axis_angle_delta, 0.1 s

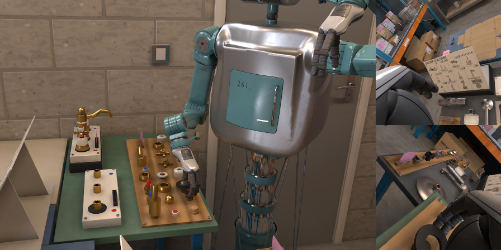R 328 -103 42, 0 0 -100, 50 86 0, 50, tips 15 13 124, 21 79 126, 4 79 125. L 401 318 530, 0 0 -100, -100 0 0, 96, tips 15 12 123, 21 -106 124, 4 -106 125. Base. Camera 1289 598 696, -75 -56 -34, -61 79 3

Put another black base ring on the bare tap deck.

right position: 1.1 -1.5 4.3; rotation: -0.09 0.98 -0.16 0.1; gripper: 3.6; thumb: 0.1 1.7 -0.2; index: -0.1 -1.1 -0.1; middle: 0.0 -0.7 -0.1
left position: 0.0 0.0 0.0
base: 0.0 0.0 0.0
